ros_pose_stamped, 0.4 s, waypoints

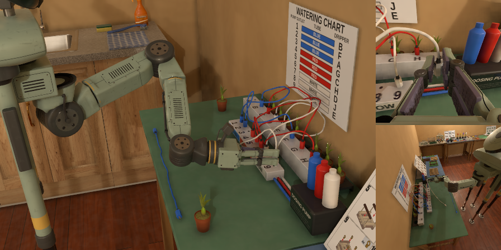R 721 -362 120, 91 -40 -13, -39 -92 5, 13. Base. Camera 133 -1215 720, 34 83 -44, 91 -41 -6
pose: {position: {x: 0.7206, y: -0.3623, z: 0.1199}, orientation: {x: 0.738, y: -0.134, z: 0.644, w: 0.151}}
gripper: {position: 0.0130}
base: {forward: 0.0000, left: 0.0000, turn_left: 0.000}

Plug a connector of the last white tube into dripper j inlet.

pose: {position: {x: 0.7925, y: -0.3962, z: 0.1130}, orientation: {x: 0.714, y: -0.149, z: 0.669, w: 0.141}}
gripper: {position: 0.0000}
